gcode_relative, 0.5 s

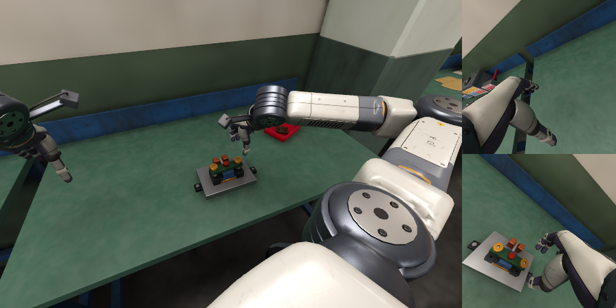R 414 -420 185, 4 -1 -100, 92 -40 4, 58, tips 15 10 124, 24 84 125, 6 83 125, -10 40 66, -21 39 60. L 625 -2 253, 0 0 -100, -100 0 0, 96, tips 15 12 123, 21 -106 124, 4 -106 125, -13 -107 122, -28 -104 102. Base. Head -46 43. Camera 108 -60 584, 51 -53 -68, -72 -69 0

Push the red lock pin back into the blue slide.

M2
